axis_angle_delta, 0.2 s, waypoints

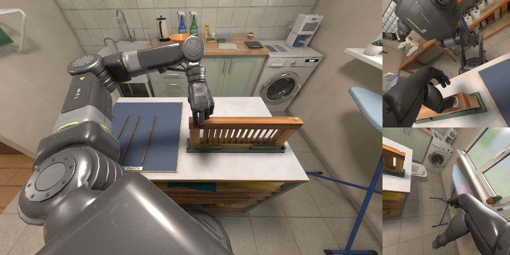R 314 -441 1193, 0 0 -100, 100 0 0, 96, tips 15 -12 123, 21 106 124, 4 106 125, -13 107 122, -28 104 102. L 342 228 1069, 5 0 -100, 68 73 3, 33, tips 15 -22 124, 24 -70 126, 7 -70 125, -10 -41 66, -21 -40 59. Base. Head 36 48. Camera 59 43 1412, 53 39 -75, 59 -81 -1

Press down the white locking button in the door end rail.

right position: 0.2 0.1 0.0; thumb: 0.0 0.0 0.0
left position: -0.1 0.1 -2.4; rotation: -0.50 0.86 -0.11 2.6; gripper: 2.9; thumb: 0.0 -0.4 0.1; index: 0.0 0.0 0.0; middle: 0.0 -0.1 0.1; ring: 0.0 0.0 -0.1; little: -0.1 0.0 -0.1
base: 0.0 0.0 0.0
head: 0.1 0.0
